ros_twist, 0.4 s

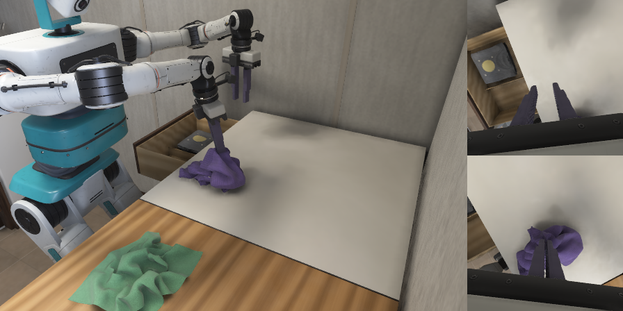R 446 136 899, 13 15 -98, 73 -68 -1, 4. L 416 382 968, 0 0 -100, 96 -28 0, 35. Base. Camera 841 -700 1417, -33 79 -51, 92 38 -1

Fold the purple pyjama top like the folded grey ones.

right_twist: {linear: {x: 0.003, y: -0.001, z: 0.088}, angular: {x: 0.07, y: -0.07, z: 0.00}}
right_gripper: {position: 0.001}
left_twist: {linear: {x: 0.000, y: 0.000, z: 0.000}, angular: {x: 0.00, y: 0.00, z: 0.00}}
left_gripper: {position: 0.035}
cmd_vel: {linear: {x: 0.000, y: 0.000}, angular: {z: 0.000}}
